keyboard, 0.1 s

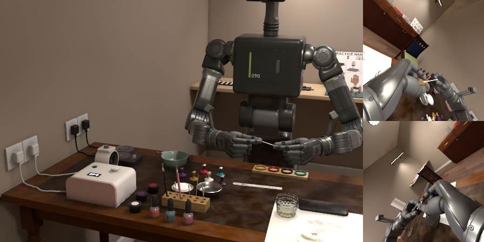R 252 453 1346, 99 -4 -16, -16 0 -99, 0, tips 15 38 124, 16 55 125, 7 43 74, -10 40 66, -21 39 59. L 318 468 1338, -95 6 29, 30 0 96, 5, tips 15 -32 125, 15 -61 126, 6 -43 75, -10 -40 66, -21 -39 60. Base. Camera 662, 0 28 96, 100 0 0

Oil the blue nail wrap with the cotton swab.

-
